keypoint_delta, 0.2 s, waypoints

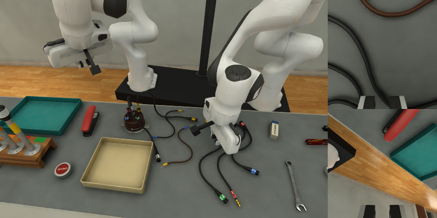R -289 319 603, -25 91 34, -79 0 -61, 15. L 174 561 447, -7 100 -2, -25 0 97, 16. Camera 1440, -2 67 74, 100 3 0

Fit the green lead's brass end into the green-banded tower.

R500500500 L516487525492498505474498503
